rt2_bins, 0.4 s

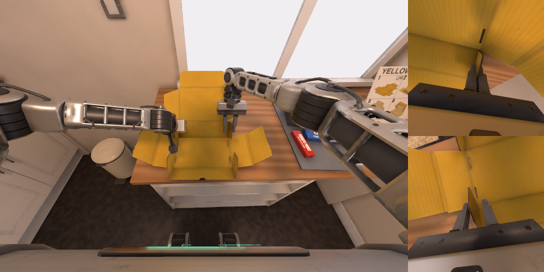R 500 -109 862, -41 0 -91, 0 100 0, 27. L 504 120 859, 57 -1 -82, 1 100 -1, 2. Base. Head 0 52. Camera 115 0 1307, 62 0 -79, 0 -100 0

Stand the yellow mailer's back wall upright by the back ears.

0 128 128 128 128 128 128 254 128 128 128 128 128 128 255 128 128 128 128 128
